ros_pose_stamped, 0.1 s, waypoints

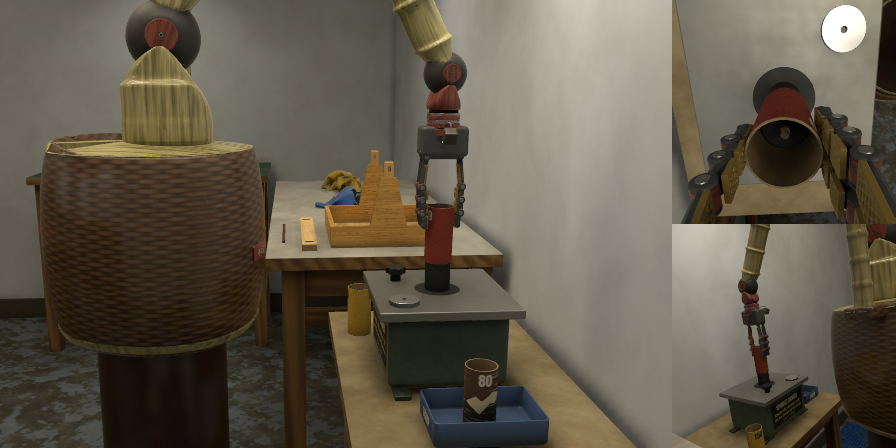R 511 201 318, -1 0 -100, -96 -28 1, 53. Base. Camera 596 -1128 574, -21 96 -20, 98 22 0
pose: {position: {x: 0.5113, y: 0.2008, z: 0.3177}, orientation: {x: 0.799, y: -0.601, z: -0.001, w: 0.004}}
gripper: {position: 0.0529}
base: {forward: 0.0000, left: 0.0000, turn_left: 0.000}

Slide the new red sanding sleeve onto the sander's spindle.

pose: {position: {x: 0.5112, y: 0.2002, z: 0.2850}, orientation: {x: 0.799, y: -0.601, z: 0.000, w: 0.005}}
gripper: {position: 0.0486}
base: {forward: 0.0005, left: 0.0001, turn_left: 0.000}
